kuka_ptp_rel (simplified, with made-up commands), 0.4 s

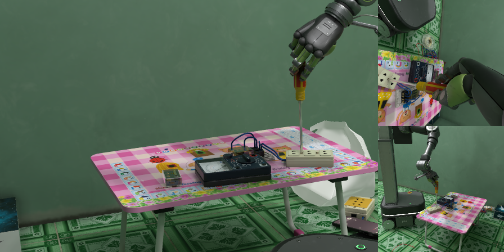R joints 84 33 -43 89 -78 89 -46, 261 -414 512, 55 -14 -83, 11 99 -9, 16, tips 16 36 112, 25 66 113, 2 69 115, -12 46 59, -26 43 54. Torso joints 567. Camera -175 918 766, 47 -85 -26, -88 -47 -5

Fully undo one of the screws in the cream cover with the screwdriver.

PTP_REL {A1 1.35, A2 -0.58, A3 -1.29, A4 1.46, A5 -0.30, A6 0.58, A7 -0.15}
GRIP(1.2)
